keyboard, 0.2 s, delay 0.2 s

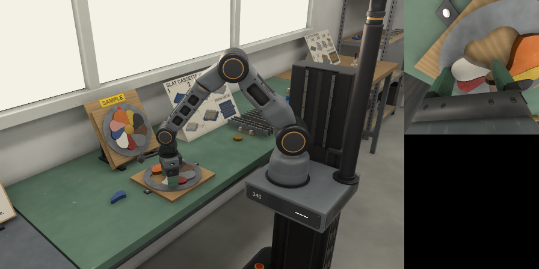R -134 721 1142, 0 100 0, -34 0 94, 78. Base. Camera 755, -1 43 90, 100 2 0

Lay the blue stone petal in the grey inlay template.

> a1 r13 s1 z8
